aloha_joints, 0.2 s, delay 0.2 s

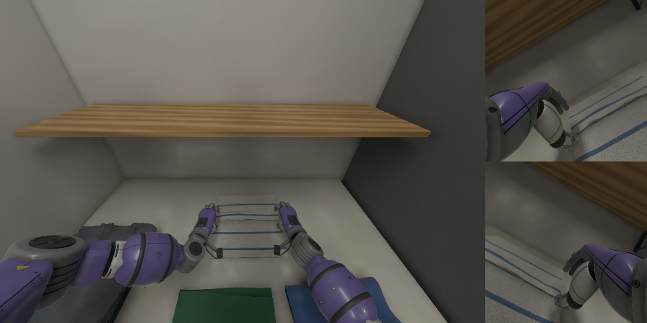R joints 14 19 -24 84 -32 -18 62, 532 -153 863, 58 13 -81, 81 -1 58, 49, tips 15 15 124, 21 79 125, 4 79 125, -13 79 122. L joints 61 35 -107 85 -37 -56 130, 525 113 860, 57 -14 -81, -82 0 -58, 49, tips 15 -15 124, 21 -79 125, 4 -79 125, -12 -79 122. Torso joints 539. Base. Head 0 34. Camera 93 0 1452, 83 0 -56, 0 -100 0
[1.060, 0.603, -1.868, 1.478, -0.643, -0.970, 2.271, 0.51, 0.015, -0.015, 0.124, 0.021, -0.079, 0.125, 0.004, -0.079, 0.125, -0.012, -0.079, 0.122, 0.251, 0.329, -0.418, 1.470, -0.560, -0.312, 1.079, 0.51, 0.015, 0.015, 0.124, 0.021, 0.079, 0.125, 0.004, 0.079, 0.125, -0.013, 0.079, 0.122, 0.539, 0.000, 0.000, 0.000, -0.001, 0.599]

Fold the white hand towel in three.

[1.141, 0.681, -1.876, 1.759, -0.283, -1.056, 1.985, 0.46, 0.015, -0.017, 0.124, 0.021, -0.077, 0.125, 0.004, -0.078, 0.125, -0.012, -0.078, 0.122, 0.273, 0.533, -0.609, 1.759, -0.231, -0.736, 0.984, 0.46, 0.015, 0.017, 0.124, 0.021, 0.077, 0.125, 0.004, 0.078, 0.125, -0.013, 0.078, 0.122, 0.539, 0.000, 0.000, 0.000, -0.003, 0.598]
